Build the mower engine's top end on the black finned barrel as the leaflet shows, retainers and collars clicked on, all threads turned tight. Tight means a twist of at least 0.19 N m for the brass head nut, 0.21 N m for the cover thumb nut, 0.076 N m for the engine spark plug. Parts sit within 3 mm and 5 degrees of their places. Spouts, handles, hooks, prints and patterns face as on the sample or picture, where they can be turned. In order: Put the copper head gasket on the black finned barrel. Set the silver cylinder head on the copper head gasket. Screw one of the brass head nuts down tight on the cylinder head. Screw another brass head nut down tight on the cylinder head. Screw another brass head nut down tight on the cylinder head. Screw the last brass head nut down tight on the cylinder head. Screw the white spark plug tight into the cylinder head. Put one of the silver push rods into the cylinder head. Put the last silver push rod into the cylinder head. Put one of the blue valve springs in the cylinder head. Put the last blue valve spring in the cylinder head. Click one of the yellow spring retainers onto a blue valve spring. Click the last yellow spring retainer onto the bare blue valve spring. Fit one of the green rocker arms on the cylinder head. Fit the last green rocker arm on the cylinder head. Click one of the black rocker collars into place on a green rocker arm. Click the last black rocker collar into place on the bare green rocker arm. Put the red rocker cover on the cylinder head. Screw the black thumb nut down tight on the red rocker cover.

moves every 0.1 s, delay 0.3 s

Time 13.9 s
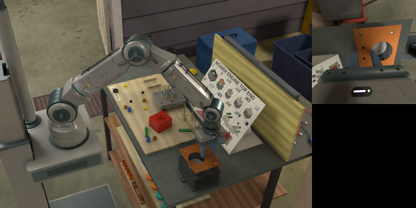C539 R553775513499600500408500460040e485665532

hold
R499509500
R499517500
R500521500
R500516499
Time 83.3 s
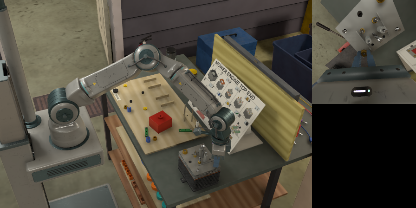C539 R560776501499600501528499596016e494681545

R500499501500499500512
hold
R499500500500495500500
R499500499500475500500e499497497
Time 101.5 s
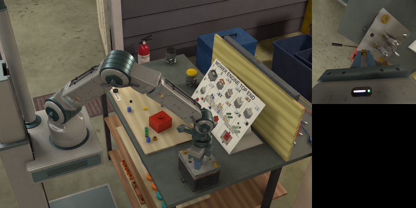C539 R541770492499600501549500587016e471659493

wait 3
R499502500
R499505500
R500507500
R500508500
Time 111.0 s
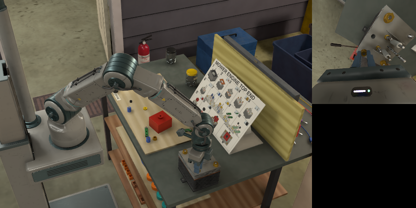C539 R541775493500600500549500587016e473661492

R500500501500565500500
R501500501500565500500
R501500501500565500500e507498526
R501500500500564500500
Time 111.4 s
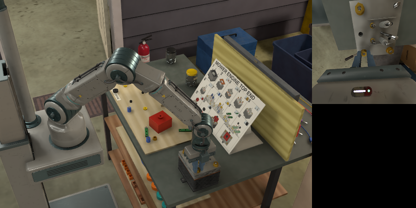C539 R541775492500600501596500529016e474660498

R501500500500564500500
R501499500500565500500
R501499500500565500500
R501499500500565500500
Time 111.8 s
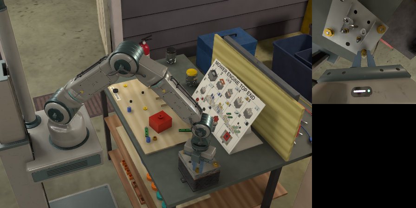C539 R541775493500600501583501444016e477659508

R501499500500564500500
R501499500500564500500
R501499500500565500500
R501499500500565500500
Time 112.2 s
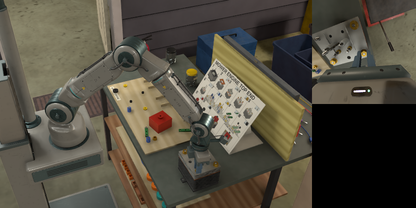C539 R541776493500600501507501400016e479659516

R501499500500565500500
R501499500500565500500
R501499500499565500500
R501499499499564500500
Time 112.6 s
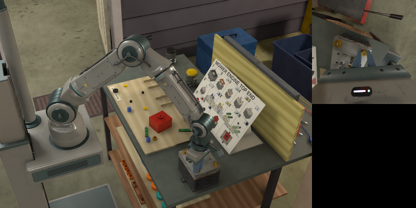C539 R541776493500600501426500432016e482661525

R501499499499564500500
R501499499500565500500
R501499499500565500500e507514524
R500499500499565500500
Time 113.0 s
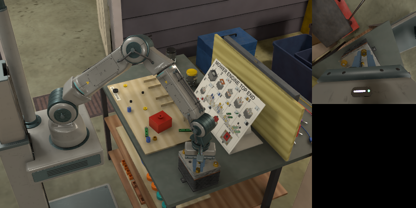C539 R541776493499600501401499515016e484664534

R500499500499564500500
R500499500499565500500
R500499500499565499500
R500499500499565499500
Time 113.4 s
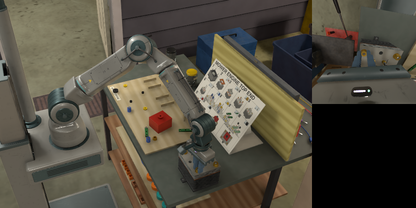C539 R541776493499600501450499587016e487670542

R500499500499551500500
R500498500500527500500
R500498500500508500500
hold
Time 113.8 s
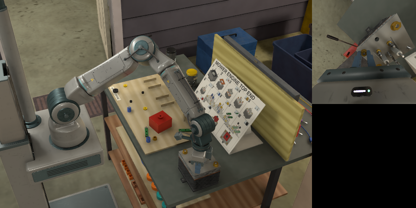C539 R541776492500600501536499593016e490676550

hold
R500498501500500500512
hold
hold
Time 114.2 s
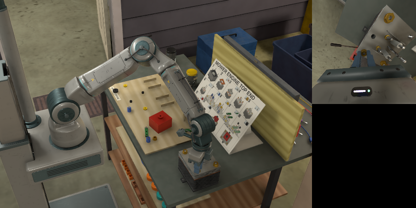C539 R541776492500600501549500587016e490678551

hold
R499501499500496500500
R499501499500475500500
R500500500500452500500
R500500500500438500500e495486486
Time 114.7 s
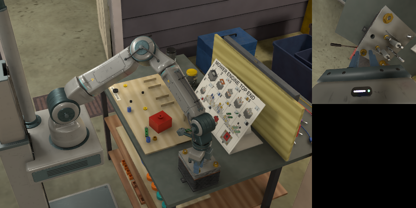C539 R541775493500600501549500587028e490677551

R500500500500435500500
R500500500500435501500
R500499500500436501500
R500500499500436500500
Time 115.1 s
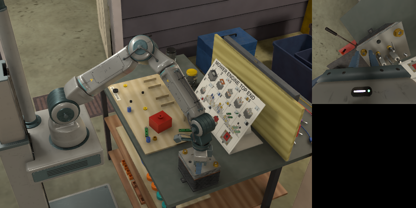C539 R541775493500600501497499600028e489673547

R500501500500435500500
R500500500501435500500
R500499500500435501500
R500500500500436500500
